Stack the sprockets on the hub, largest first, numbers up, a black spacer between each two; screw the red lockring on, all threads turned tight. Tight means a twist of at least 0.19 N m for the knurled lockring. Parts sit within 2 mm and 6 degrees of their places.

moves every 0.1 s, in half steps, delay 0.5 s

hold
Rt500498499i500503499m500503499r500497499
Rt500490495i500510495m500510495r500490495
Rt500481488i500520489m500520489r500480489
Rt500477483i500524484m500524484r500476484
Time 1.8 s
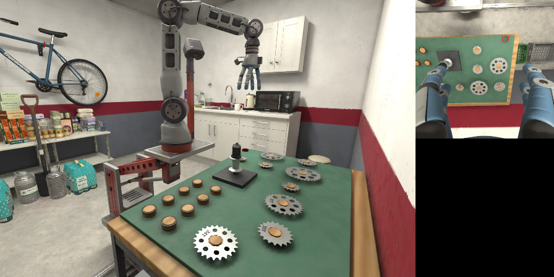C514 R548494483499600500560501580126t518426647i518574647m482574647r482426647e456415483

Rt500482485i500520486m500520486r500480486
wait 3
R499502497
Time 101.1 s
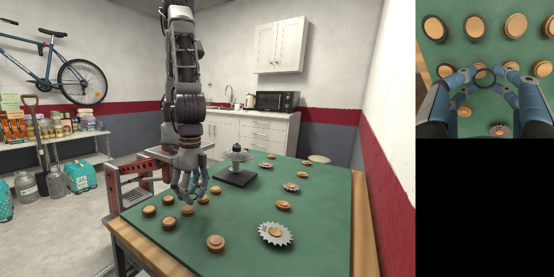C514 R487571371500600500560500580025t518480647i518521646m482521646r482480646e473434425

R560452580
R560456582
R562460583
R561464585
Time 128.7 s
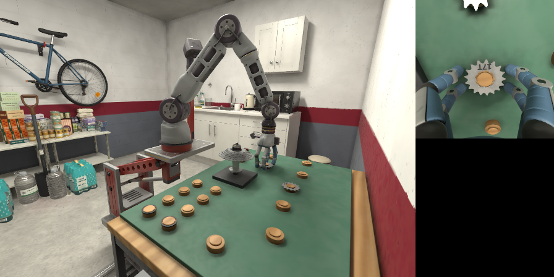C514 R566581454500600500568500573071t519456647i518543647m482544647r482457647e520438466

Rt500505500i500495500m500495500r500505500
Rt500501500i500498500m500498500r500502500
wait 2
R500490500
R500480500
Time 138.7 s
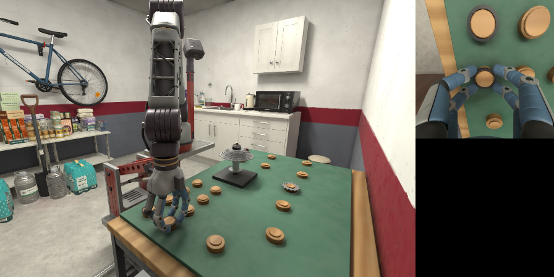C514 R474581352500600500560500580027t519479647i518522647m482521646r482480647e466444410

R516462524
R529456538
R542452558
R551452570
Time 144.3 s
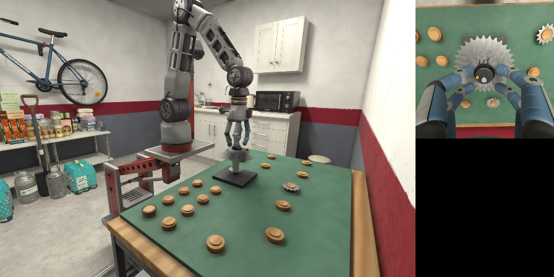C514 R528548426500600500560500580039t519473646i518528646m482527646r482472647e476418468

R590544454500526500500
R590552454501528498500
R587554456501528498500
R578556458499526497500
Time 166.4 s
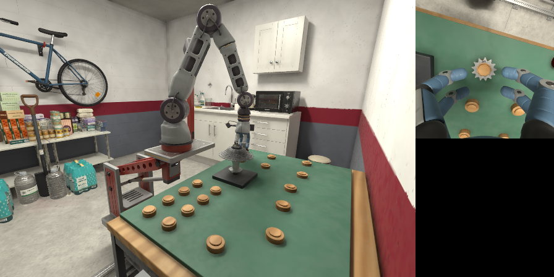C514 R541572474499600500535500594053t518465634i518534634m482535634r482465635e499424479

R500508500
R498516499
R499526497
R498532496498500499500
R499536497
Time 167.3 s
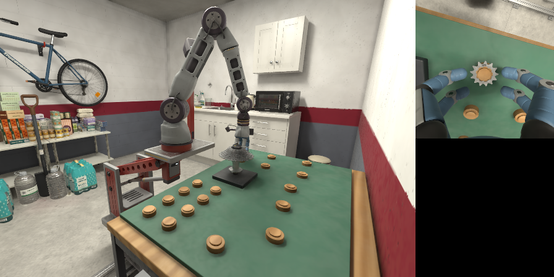C514 R541577474500600500536500593053t518465634i518534634m482535634r482465635e505427478

hold
hold
Rt500502498i500499498m500498498r500502498
Rt500506497i500495497m500494497r500505496
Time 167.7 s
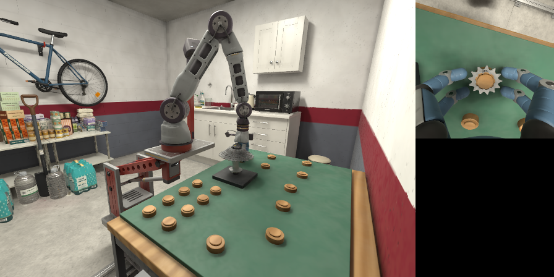C514 R541583474500600500536500593053t518465634i518534634m482535634r482465635e512431477

Rt500509497i500492497m500491497r500508496
Rt500510498i500490498m500489498r500510498
Ri500491499m500494499r500510499
Rt500494502i500498499m500498499r500501499
Rt500496502i500496498m500495498r500504498
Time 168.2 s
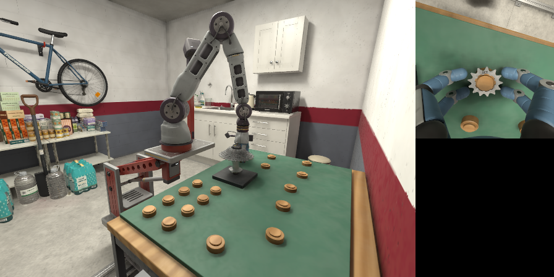C514 R541584474500600500536500593051t518466633i518534633m482534633r482466634e513431477

Rt500497501i500495497m500495497r500504497
Rm500495498
hold
hold
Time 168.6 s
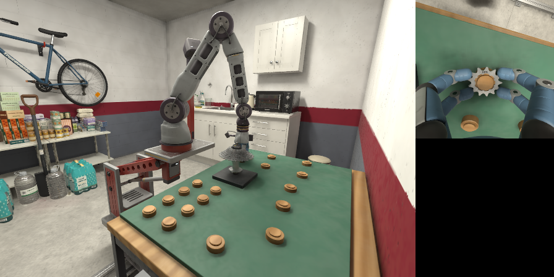C514 R541583474500600500536500593037t518474631i518527631m482527631r482473631e513431477

R500492500
R500482500
R499470497m500497499
R497464489
R493452477
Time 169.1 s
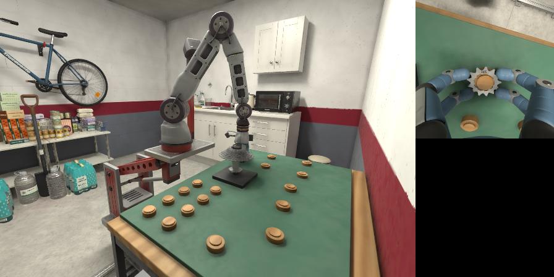C514 R541584474500600499536500593040t518470633i518525629m482525630r482473630e513431477

R489442463500502500500
R485430447500508500500
R483424434500512500500
R479418425500516500500
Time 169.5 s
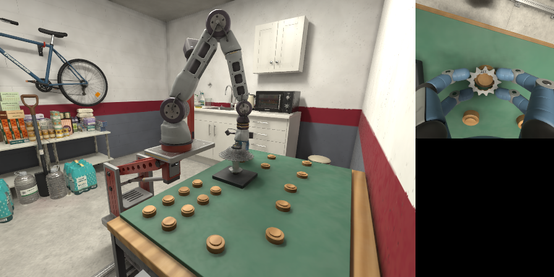C514 R541579474500600500536500593039t518470633i518525629m482525630r482473630e509429477

R477418421499520502500
R474422415499522502500
R474430410499522502500
R474444407499520502500
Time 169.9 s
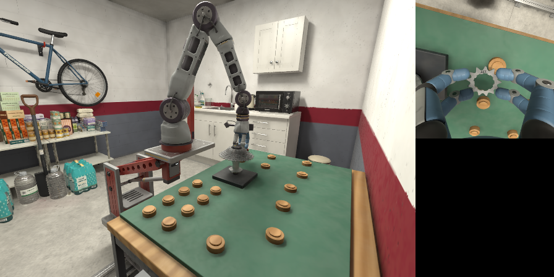C514 R538567465501600500539500592039t518470633i518525629m482525630r482473630e496423475

R474462410499516502500
R476486418499510502500
R480508432
R486518452
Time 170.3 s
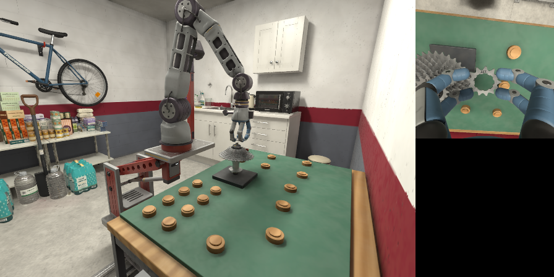C514 R534551449501600500551500586039t518470633i518525629m482525630r482473630e478418474

R491518472
R497512486
R499506495
hold
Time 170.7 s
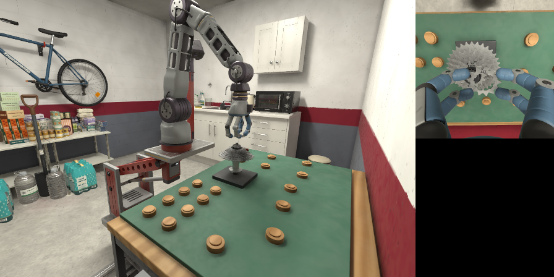C514 R529545432500600500559500581039t518470633i518525629m482525630r482473630e473417472

hold
R499510502500502500500
R499518502500504500500
R501522503
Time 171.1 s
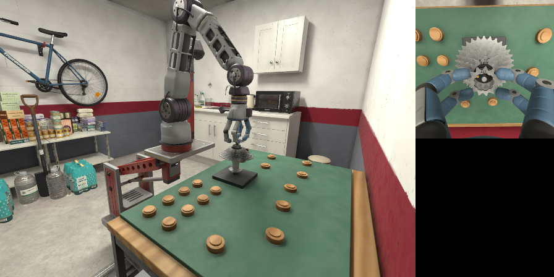C514 R527548426500600500559500581039t518470633i518525629m482525630r482473630e476418468

R502518501
R500516500
R500514500
R500512500
R500508500
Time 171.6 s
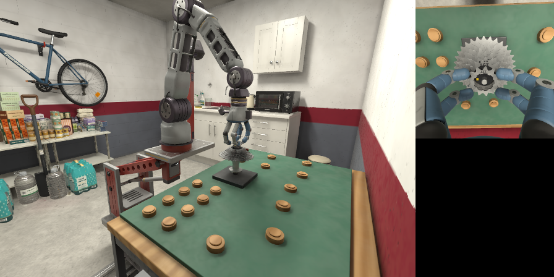C514 R527550426500600500560500580039t518470633i518525629m482525630r482473630e477418467

R500504500
hold
hold
Ri500499499m500498499r500502499
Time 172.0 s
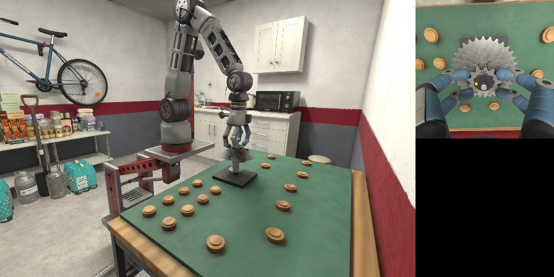C514 R527553426500600500560500580039t518470633i518525629m482525630r482473630e479419465

Ri500499500m500499500r500501500
Rt500499501i500501500m500501500r500499500
Rt500499502
Rt500498503i500502500m500502500r500498500
Rt500497503i500502500m500502500r500498500
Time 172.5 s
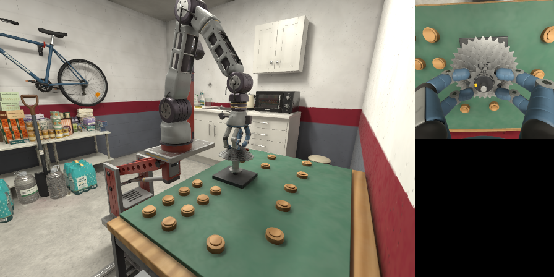C514 R527554426500600500560500580039t518470633i518525629m482525630r482473630e480420465

Ri500502500m500503500r500497500
Rr500498500
Rm500502500r500499500
hold
R500498500t500499499
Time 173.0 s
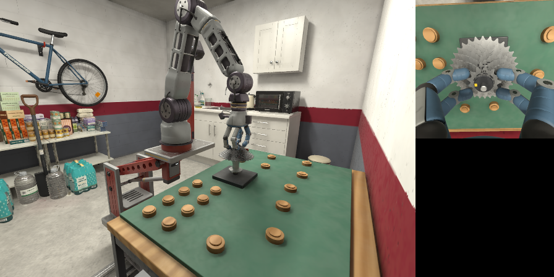C514 R527554426499600500560500580041t518469634i518526630m482526630r482472630e480419465

R500490500t500500498
R500480500
R500476500t500499501i500503501m500502501r500498502
R500476500t500499501i500505502m500504502
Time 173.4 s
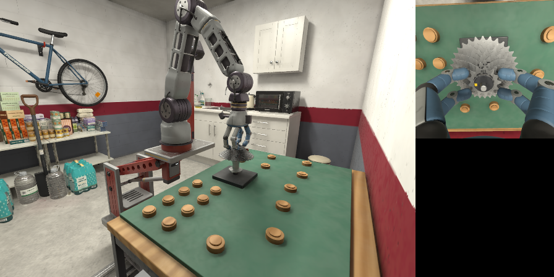C514 R527554426499600500560501580044t518468635i518528630m482528629r482469630e480419465

R500476500t500499500
R500482500t500501498
R500492500m500501501
R500498500t500500499
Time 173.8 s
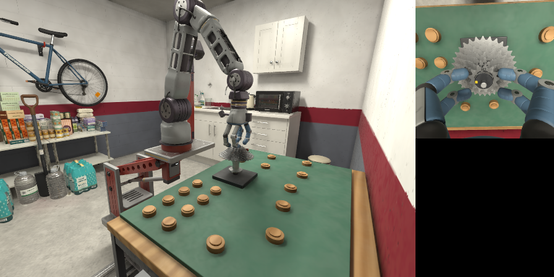C514 R527551426500600500560500580044t518468633i518528630m482529630r482469630e478419466

hold
hold
Rt500498502i500502503m500502502r500498502
Rt500490509i500511510m500511509r500489509
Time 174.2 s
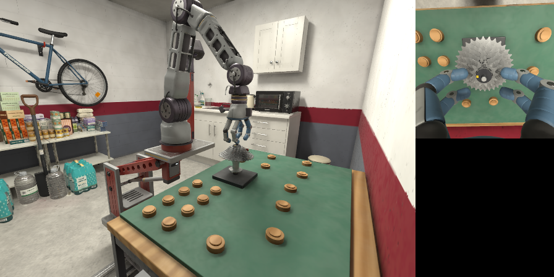C514 R527547426500600500560500580049t518467633i518532631m482533631r482467632e475418468

Rt500478514i500526515m500525515r500474515
Rt500469512i500533512m500533512r500467512
Rt500474506i500529506m500528506r500471506
Rt500482501i500517501m500517501r500483501
Rt500490499
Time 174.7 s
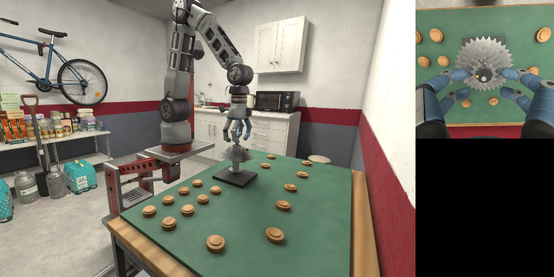C514 R527547426500600500560500580056t518464635i518536635m482536635r482464635e475418468

Rr500498500
hold
R501496505t500508500i500497500m500497500r500503500
R503490514t500512500i500493500m500493500r500507500
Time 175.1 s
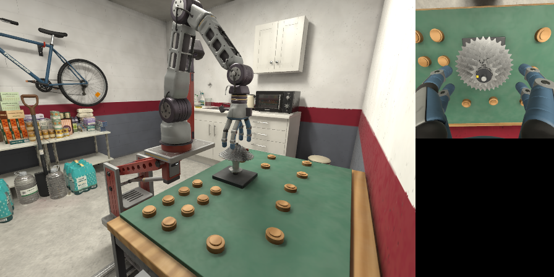C514 R527547426500600500560500580120t518434648i518570647m482569647r482430647e475418468

R509484528t500512500i500490500m500491500r500510500
R512480542t500508499i500490499m500490499r500510499
R518482560500498500500t500506500i500490499m500490499r500510499
R523486574500496500500t500504500i500490499m500490499r500510499
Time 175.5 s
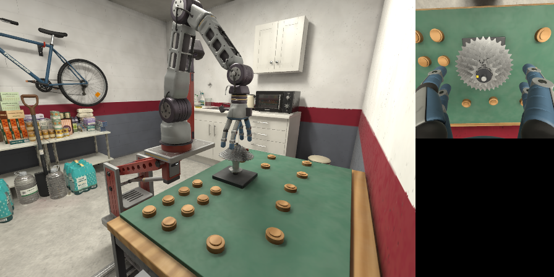C514 R527547426500600500560500580126t518426647i518574647m482574647r482426647e475418468

R528494589500492500500t500504500i500490500m500490500r500511500
R529502599501486498500t500505500i500489500m500489500r500511500
R531512605503480499500t500506500i500489500m500489500r500512500
R531518605503476499500t500507500i500488500m500488500r500512500
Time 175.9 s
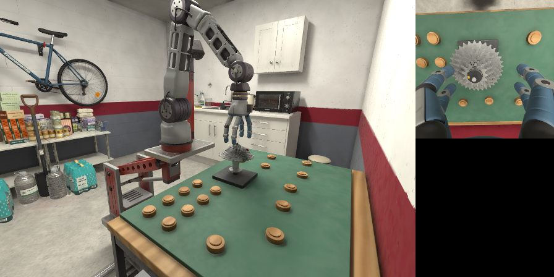C514 R529543433500600500560501580105t518441646i518562647m482562647r482438647e473417472

R532524603502472501500t500508500i500488500m500488500r500512500
R532528603503470499500t500508500i500488500m500488500r500512500
R532534603503468499500t500508500i500488500m500488500r500512500
R530536602501468498500t500508500i500490500m500490500r500506500
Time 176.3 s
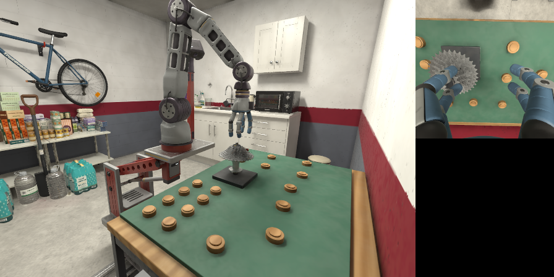C514 R534543451500600499554501584087t518446647i518550647m482550647r482451646e470416477

R530540602501468498500t500509500i500495500m500495500r500505500
R530542599503470499500t500510500i500496500m500496500r500504500
R531546597503472499500t500510500i500498500
R530548595503476499500t500508498i500486497m500486497r500513497
